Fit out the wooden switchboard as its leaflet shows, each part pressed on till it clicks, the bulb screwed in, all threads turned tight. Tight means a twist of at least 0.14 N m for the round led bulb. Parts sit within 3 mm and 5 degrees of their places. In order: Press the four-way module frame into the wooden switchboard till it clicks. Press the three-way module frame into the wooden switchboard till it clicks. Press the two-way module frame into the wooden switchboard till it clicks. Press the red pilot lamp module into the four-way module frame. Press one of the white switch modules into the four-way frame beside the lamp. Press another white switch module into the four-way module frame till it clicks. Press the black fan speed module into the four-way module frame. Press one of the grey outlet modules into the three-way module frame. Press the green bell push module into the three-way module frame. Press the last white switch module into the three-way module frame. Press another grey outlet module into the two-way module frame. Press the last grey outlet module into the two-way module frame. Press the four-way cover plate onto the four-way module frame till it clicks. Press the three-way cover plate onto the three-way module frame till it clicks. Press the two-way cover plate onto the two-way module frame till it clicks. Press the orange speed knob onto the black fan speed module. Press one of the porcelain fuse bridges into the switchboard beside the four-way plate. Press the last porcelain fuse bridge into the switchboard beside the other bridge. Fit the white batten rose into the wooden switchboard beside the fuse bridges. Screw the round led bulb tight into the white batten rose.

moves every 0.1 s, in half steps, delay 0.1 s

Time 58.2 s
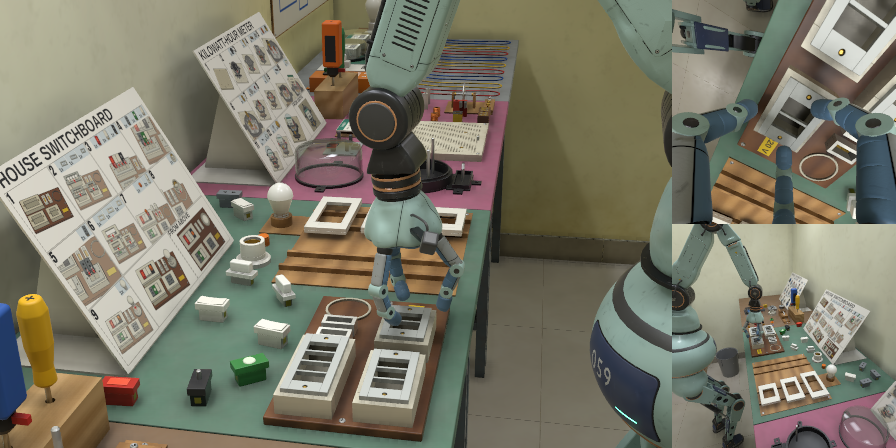C523 R521635501513599498403513522058t500463647i532519647m468519647e546494488

R508500468 B501484500
R508500468 B501483500
R508500466 B500483500
R508500466498500500500 B500483500
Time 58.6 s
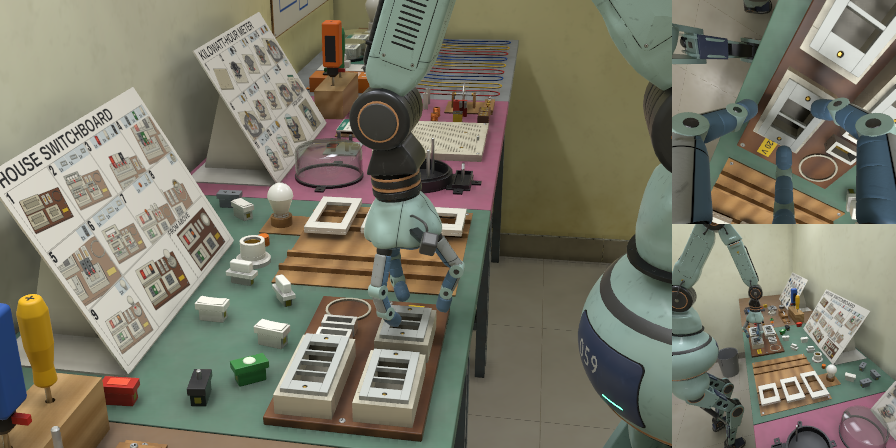C523 R521635501513599498403513522058t500463647i532519647m468519647e545493491

R510500468 B501483500
R510500466 B501482500
R508500466 B501482500
R508500468 B501483499
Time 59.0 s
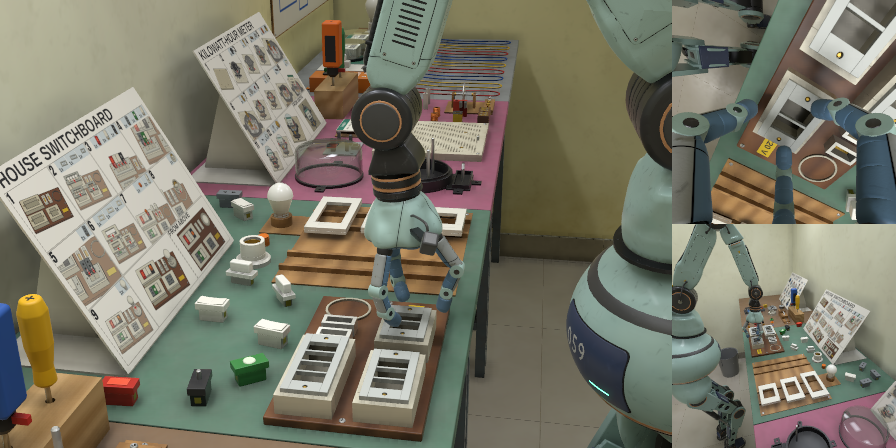C523 R521635501513599498403513522058t500463647i532519647m468519647e544492495

R509500464 B501483499
R507500464 B501483500
R508500466 B501482500
R508500466 B500482500
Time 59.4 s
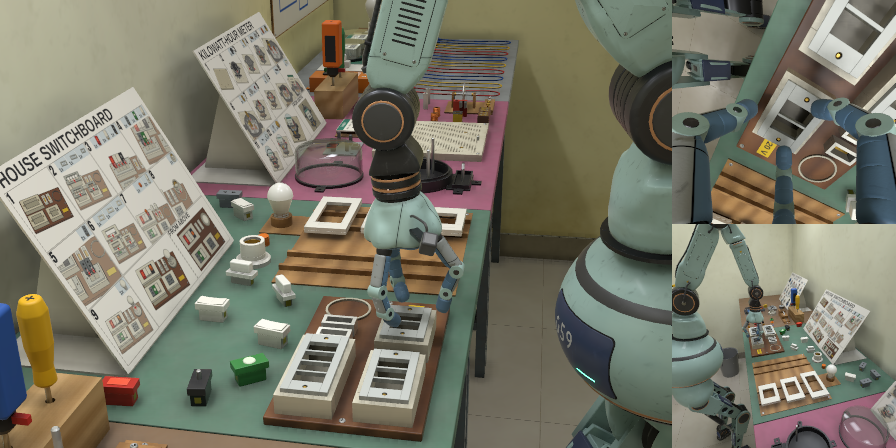C523 R521635501513599498403513522058t500463647i532519647m468519647e543492499

R508500468 B500483500
R510500468 B501483500
R509500464 B501483500
R506500468 B501483500
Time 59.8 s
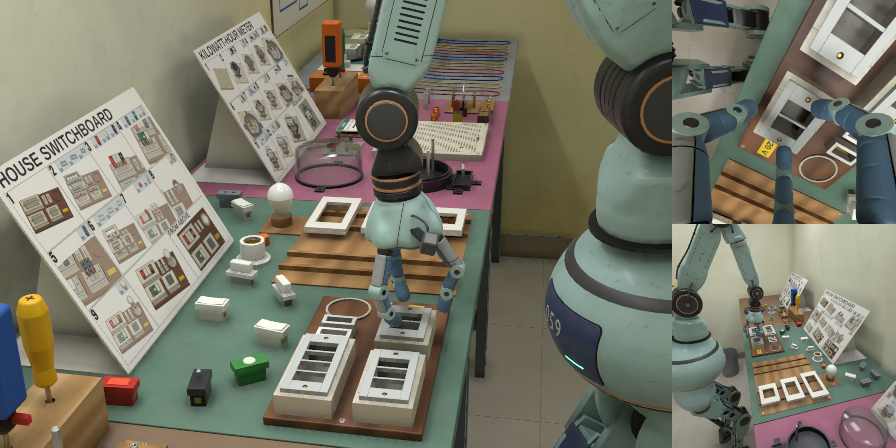C523 R521635501513599498403513522058t500463647i532519647m468519647e542491503

R508500468 B501483499
R508500468 B501484499
R508500468 B500484500
R508500468 B500484500
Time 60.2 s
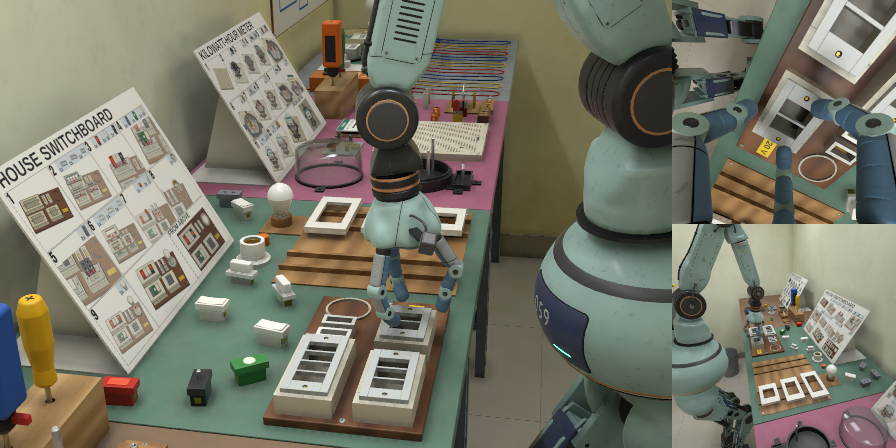C523 R521635501513599498403513522058t500463647i532519647m468519647e541491506

R509500470 B501485500
R509500470 B501485500
R507500470 B501485500
R507500472 B500485500
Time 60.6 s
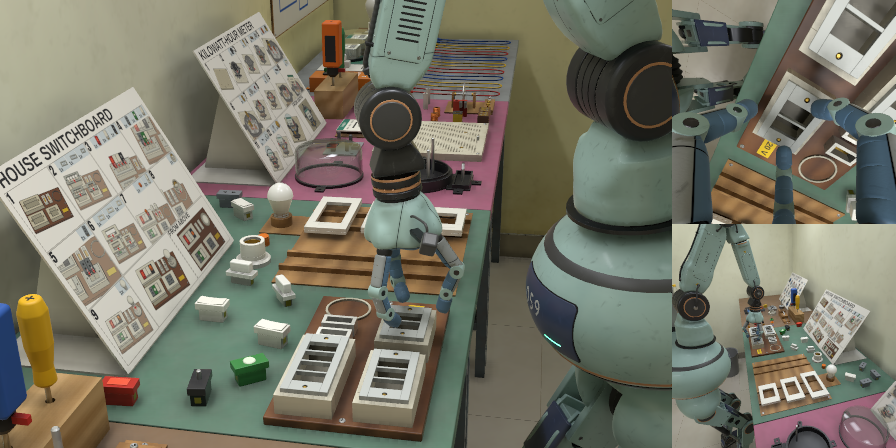C523 R521635501513599498403513522058t500463647i532519647m468519647e540491509

R507500472 B500486500
R507500472 B501487500
R505500473 B501487500
R505500475 B501487499
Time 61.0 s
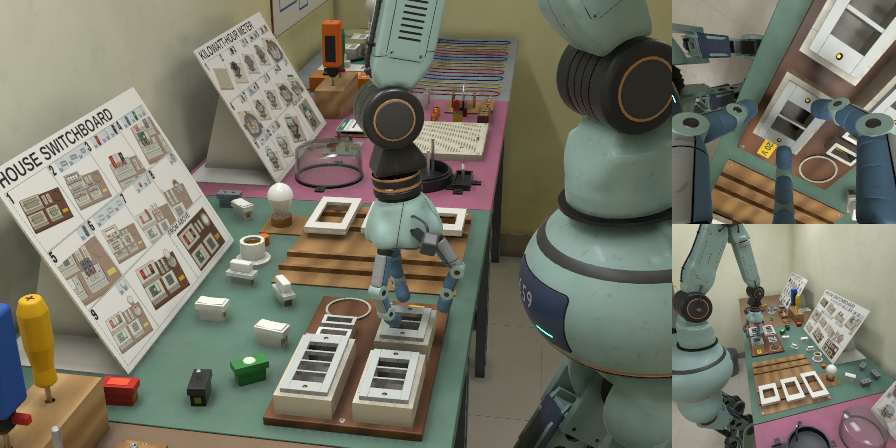C523 R521635501513599498403513522058t500463647i532519647m468519647e539491512

R508500478 B500488499
R506500478 B500488500
R506500477 B500489500
R506500478 B501490500
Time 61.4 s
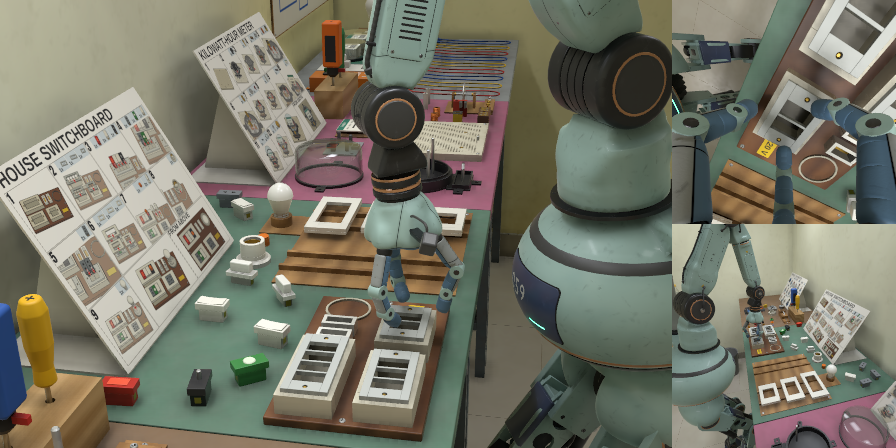C523 R521635501513599498403513522058t500463647i532519647m468519647e538491515

R504500481 B501490500
R504500481 B501490500
R505500483 B500491500
R505500483 B500492500
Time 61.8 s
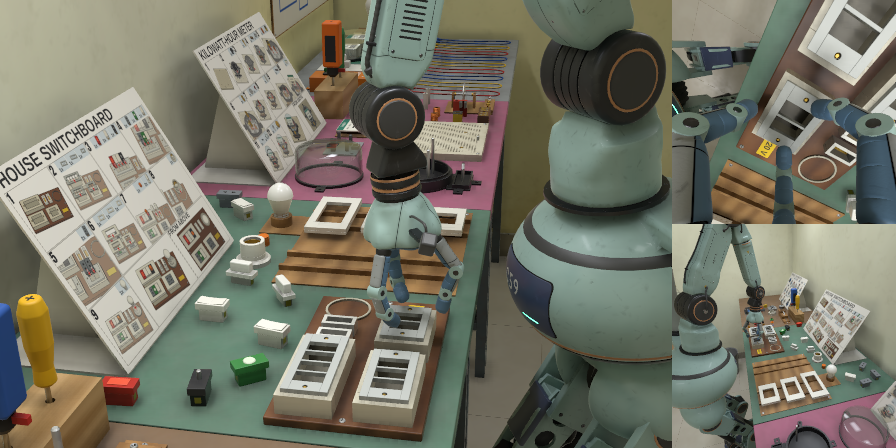C523 R521635501513599498403513522058t500463647i532519647m468519647e538491517

R503500485 B500492500
R504500487 B500493500
R504500487 B500494500
R504500487 B501494500
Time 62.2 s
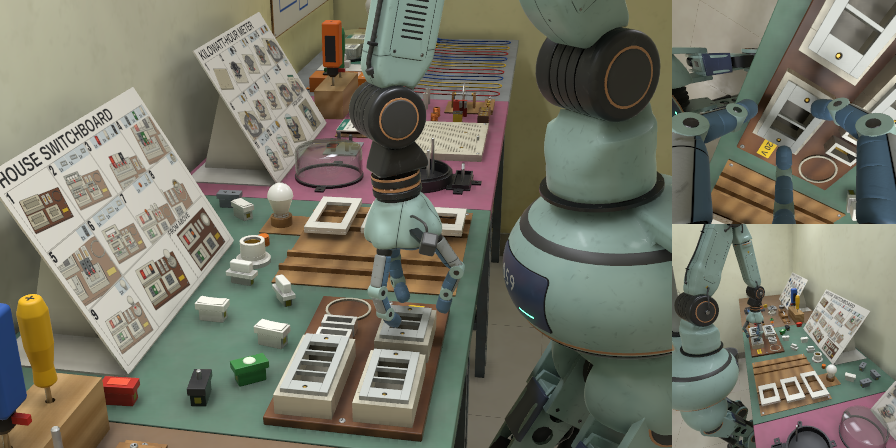C523 R521635501513599498403513522058t500463647i532519647m468519647e537491519

R502500489 B501495500
R500498492 B500495500
R500498492 B500496500
R503500493 B500497500
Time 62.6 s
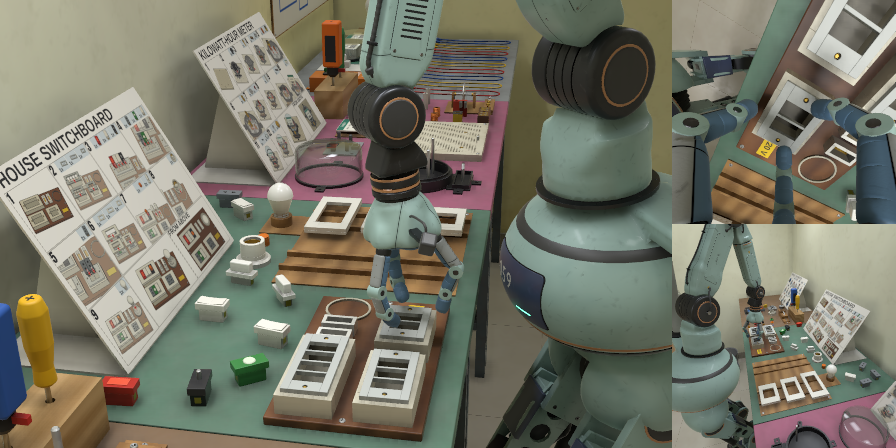C523 R521635501513599498403513522058t500463647i532519647m468519647e537491520

B500498500
R499500496 B500498500
hold
R502500500
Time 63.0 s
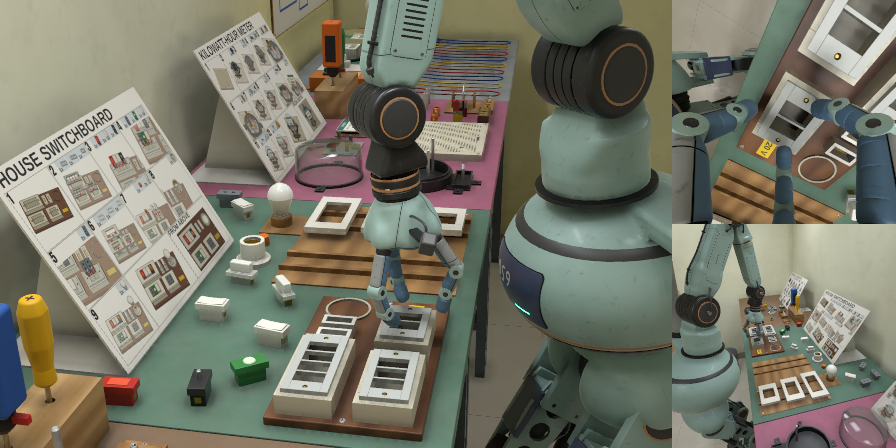C523 R521635501513599498403513522058t500463647i532519647m468519647e537491520

hold
hold
hold
Rt500496500i499499500m501499500
Rt500477500i490494502m511494502
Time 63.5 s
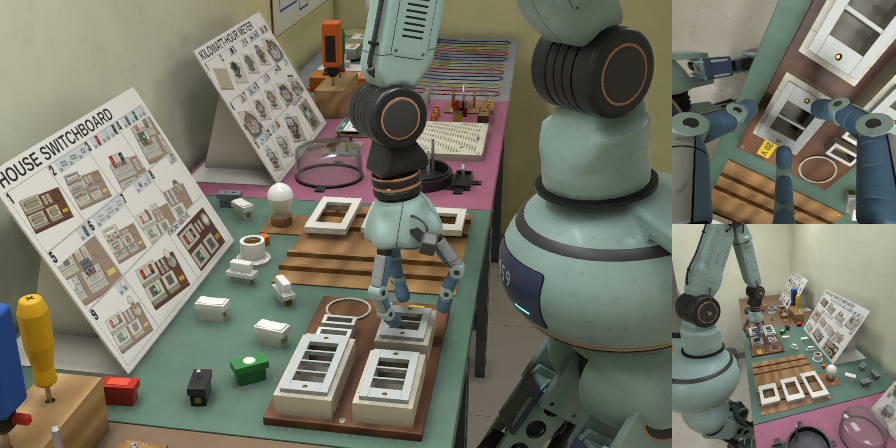C523 R521635501513599498403513522058t500463647i532519647m468519647e537491520

Ri491494503m509495503
Ri490494502m511494501
Ri487492499m514492498
Ri485492497m515491497
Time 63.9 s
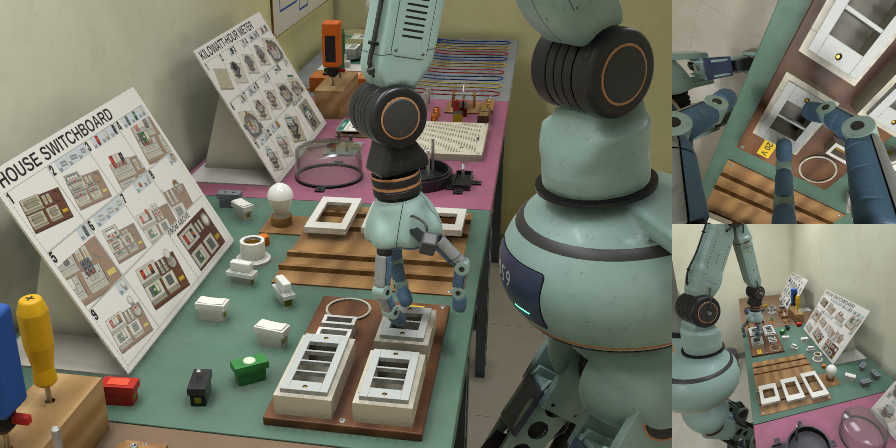C523 R521635501513599498403513522059t500441647i524514650m477513650e537491520

hold
hold
Ri497498499
Ri499499500
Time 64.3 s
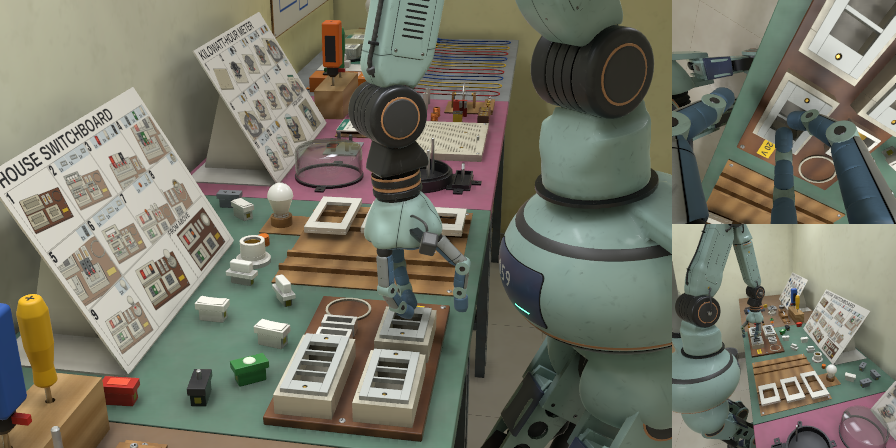C523 R521635501513599498403513522038t500440647i510506647m491505647e537491520

hold
hold
R485486497
R466474492
R434478484500500502500
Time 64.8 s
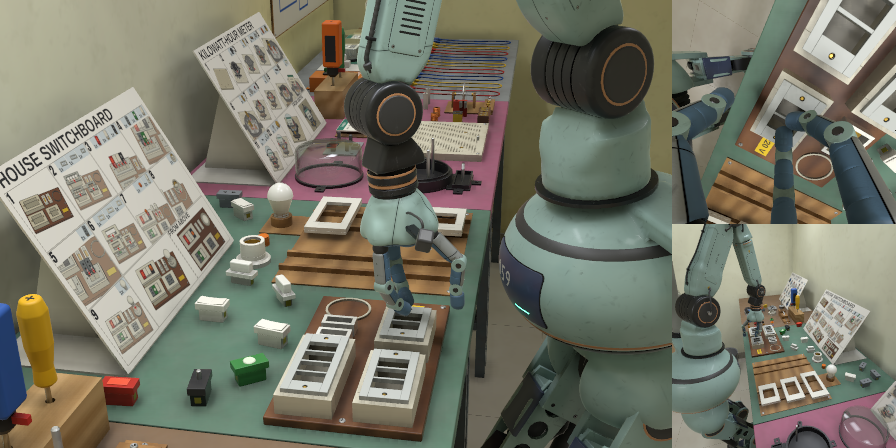C523 R519633501513599498403513522037t500440647i509505647m492505647e538491521

R404488478501498504500
R389494474501496504500
R387498473501498504500
R387500473501498506500
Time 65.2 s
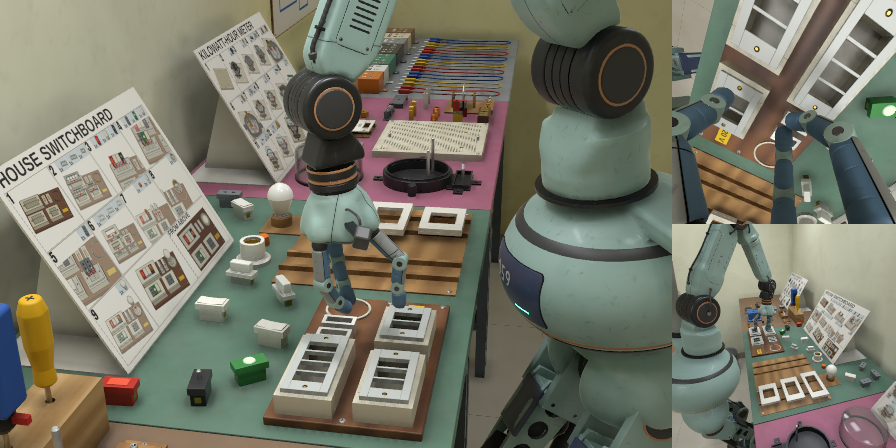C523 R498631495511599498403511520037t500440647i509505647m492505647e533494520

R387500473501496506500
R389500474501496506500
R389500474500498508500
R387500473500496508500
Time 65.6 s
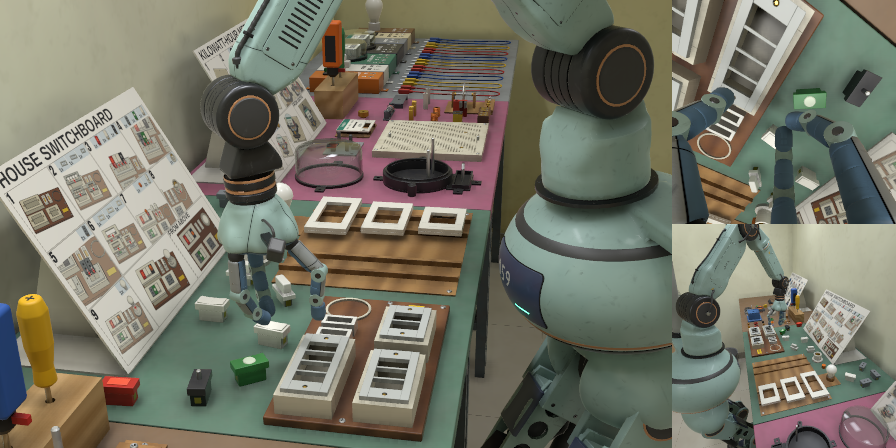C523 R473631489508600499402508518037t500440647i509505647m492505647e522503517

R387500473502496508500
R387500473501496506500
R387500473499498506500
R391504474499498506500
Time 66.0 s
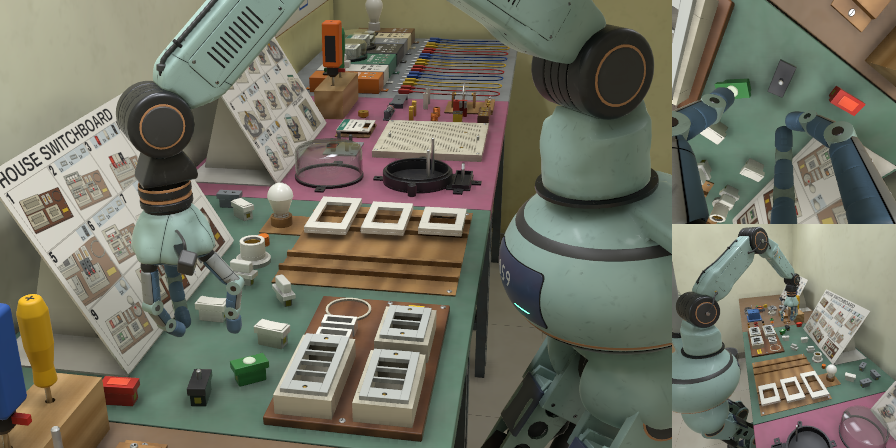C523 R449631483504600500401504516037t500440647i509505647m492505647e512516513

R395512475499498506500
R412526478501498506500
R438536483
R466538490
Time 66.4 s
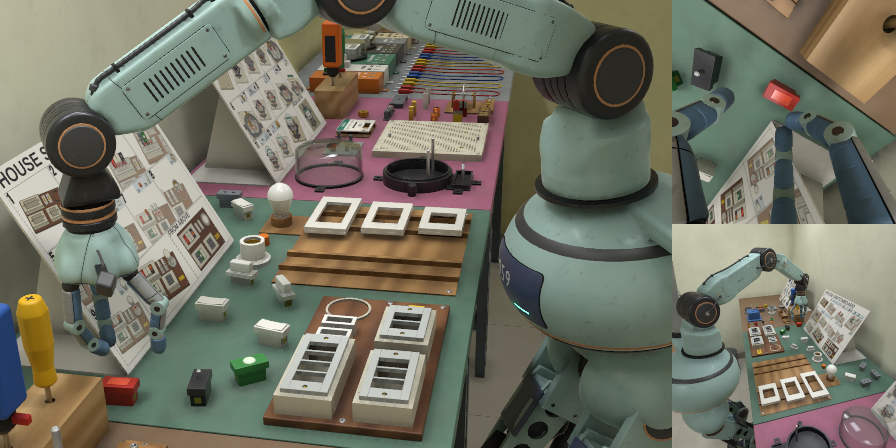C523 R428635478501600501401501514037t500440647i509505647m492505647e501535510

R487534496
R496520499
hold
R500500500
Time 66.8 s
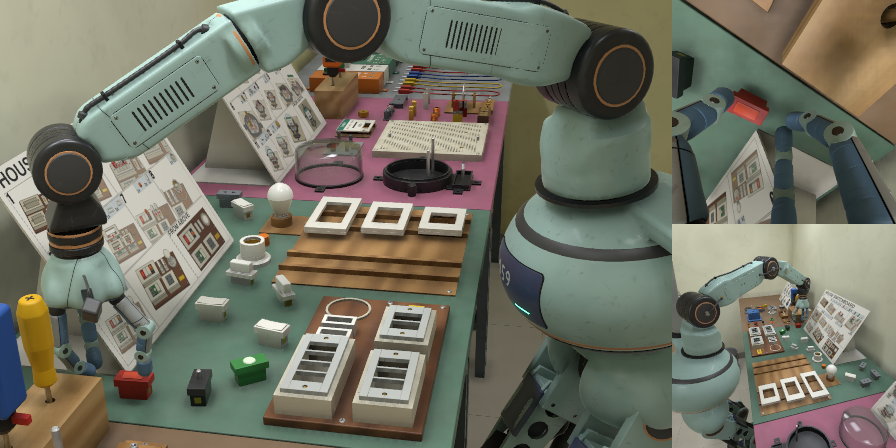C523 R425640477501600500401501514037t500440647i509505647m492505647e498545509

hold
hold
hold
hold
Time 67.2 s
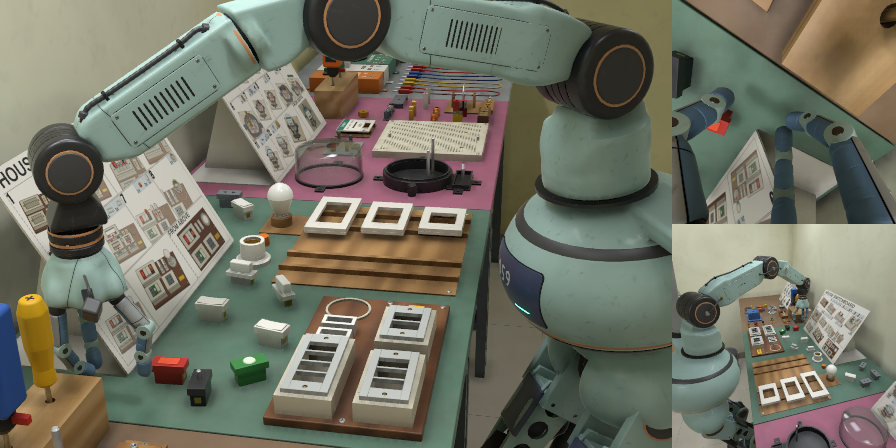C523 R425640477500600500401500514037t500440647i509505647m492505647e498544509

R515488513
R534478528
R551482543
R561498551500502500500
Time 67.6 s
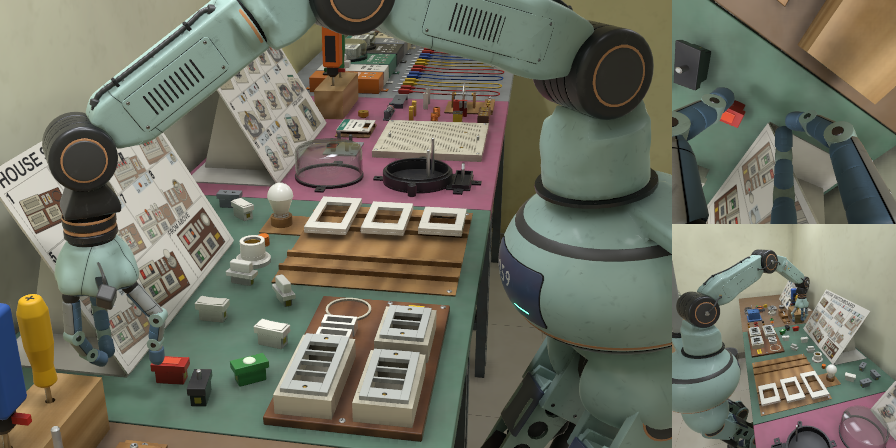C523 R430638481500600500401500514037t500440647i509505647m492505647e500537510

R546512540500502500500
R527520523
R510516508
R502506502
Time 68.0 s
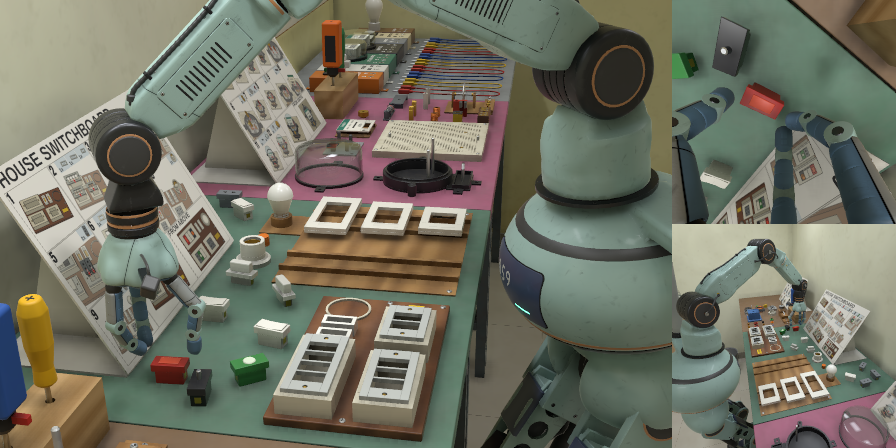C523 R438640489500600500401500515037t500440647i509505647m492505647e504526515

hold
hold
R498506500500498500500
R496512503500496500500
R496518503
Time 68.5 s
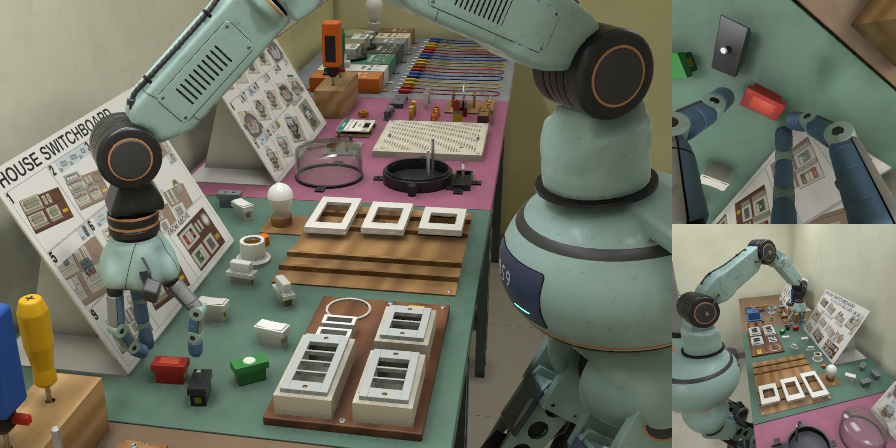C523 R438641489500600500401500514037t500440647i509505647m492505647e504527514

R498520500
R502518500
R502512500
R502508500
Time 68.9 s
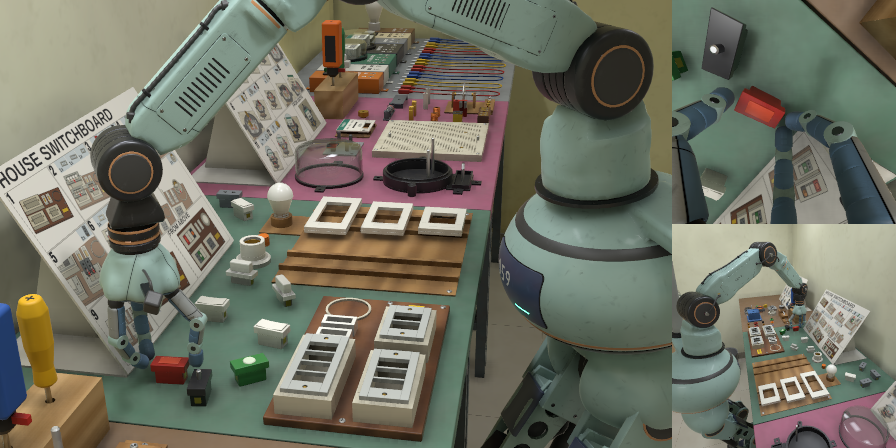C523 R438645489500600500401500514037t500440647i509505647m492505647e503529514

R502506500
R502504500
hold
hold
Rt500511500
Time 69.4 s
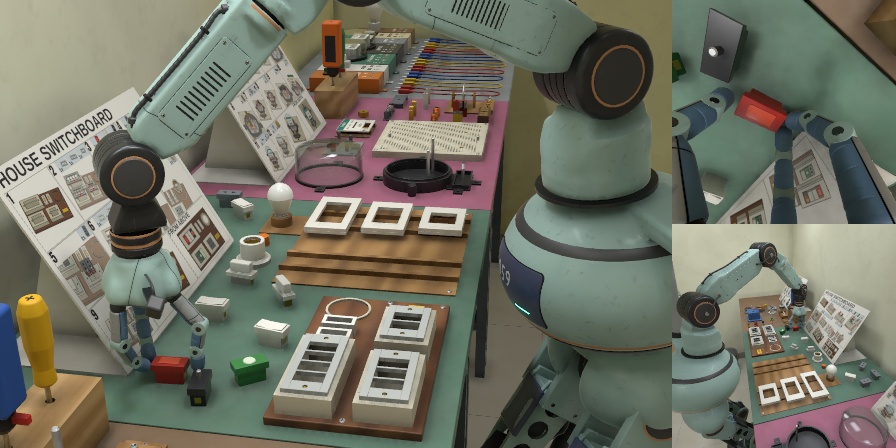C523 R438646489500600500401500514037t500440647i509505647m492505647e502530514

hold
hold
Rt500507500
Rt500509499i500498500
Rt500511498i500497499
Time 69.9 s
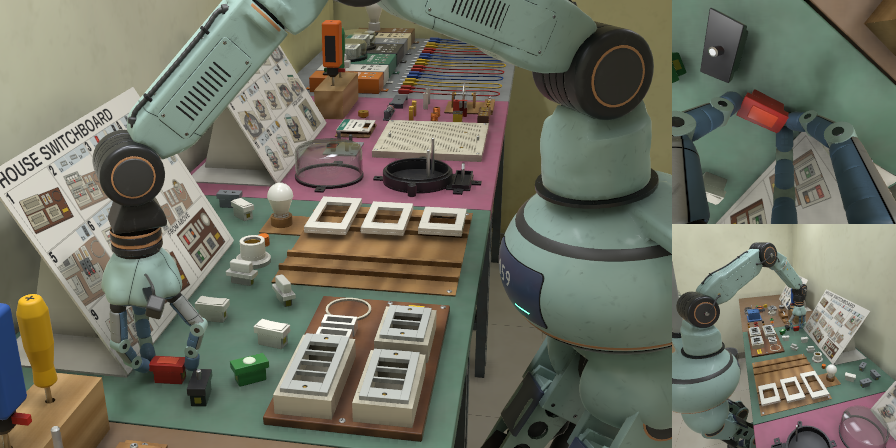C523 R438646489500600500401500514032t500449647i509506647m492506647e502530514

Rt500512498i499496498m499497499
Ri499494498m499495499
Ri499492497m499492498
hold
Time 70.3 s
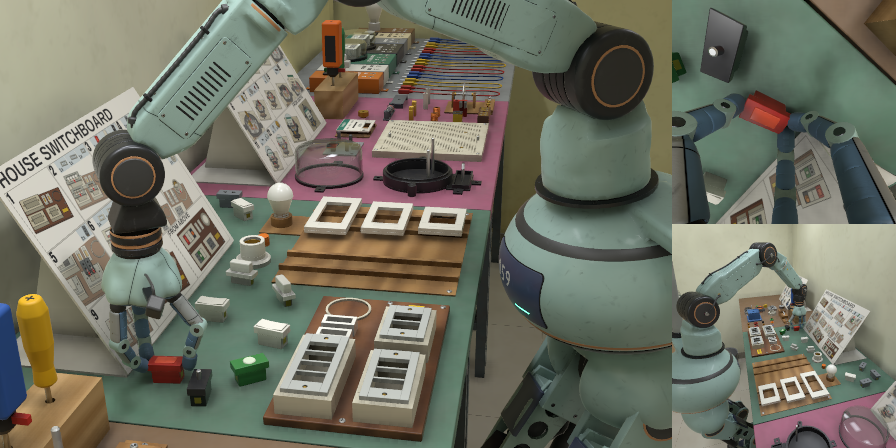C523 R438646489500600500401500514031t500452646i509507647m491507647e502530514

hold
R506478497
R517454493
R549448480500502500500
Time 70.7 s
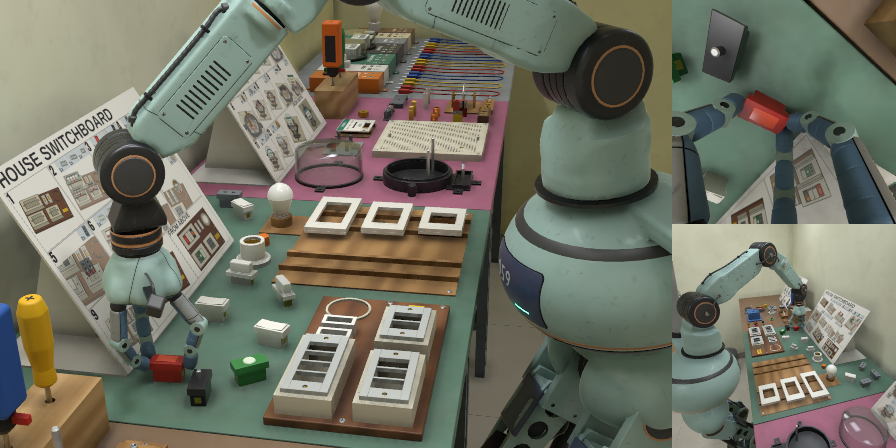C523 R439645489500600500401500514031t500451646i508506646m491506647e503529514

R581454468500504500500
R598466459500506502500
R606476457500506502500
R606480457500506500500
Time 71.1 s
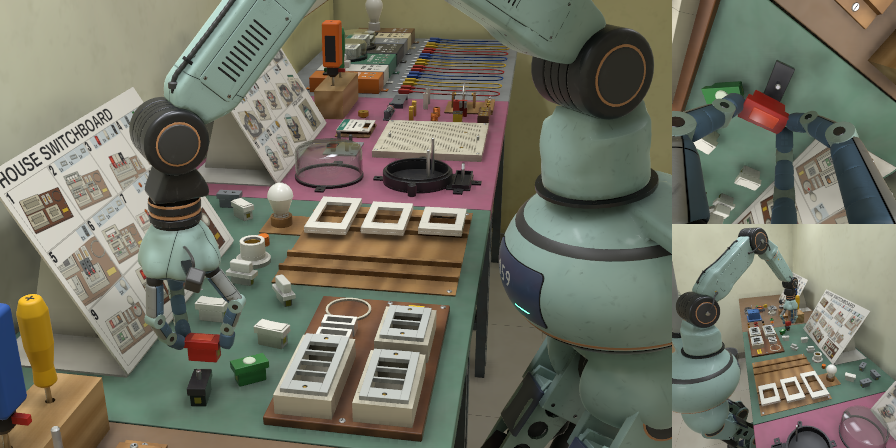C523 R454635483498600500401498516031t500451646i508506646m491506647e513514512

R602482460
R591484464500504498500
R574488470
R547500481500502500500
